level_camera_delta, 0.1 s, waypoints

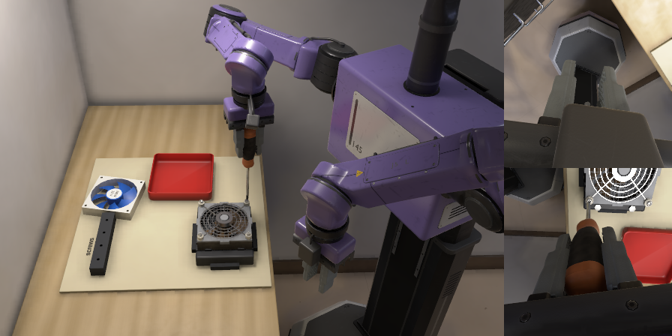R 7 715 927, 1 100 1, -96 1 -27, 30. L 133 765 619, 0 100 0, -68 0 74, 27. Camera 948, 1 64 77, 100 -2 0

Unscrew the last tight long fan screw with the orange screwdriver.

R500500500500581500491 L501500499500500500500
